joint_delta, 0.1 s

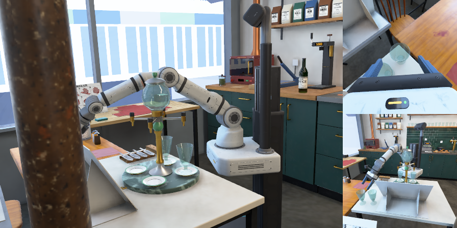R joints -11 50 62 -28 31 40, 883 100 169, 66 -12 -74, -17 -98 1, 100. Torso joints 399. Base. Camera 496 1560 557, -8 -98 -20, -99 9 -5

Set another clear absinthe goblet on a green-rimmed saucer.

R493541456424501598500 B500500500
